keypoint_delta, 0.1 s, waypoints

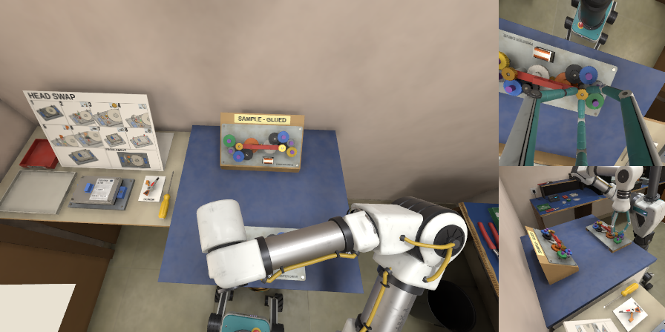R -52 670 87, 0 100 0, -96 0 28, 20, tips 0 -16 198, 15 8 199, -14 7 199. Base. Camera 740, 0 88 47, 100 0 0

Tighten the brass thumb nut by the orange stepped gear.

R500500499507499498493499502t500527488i464480481m536481481 B500500500
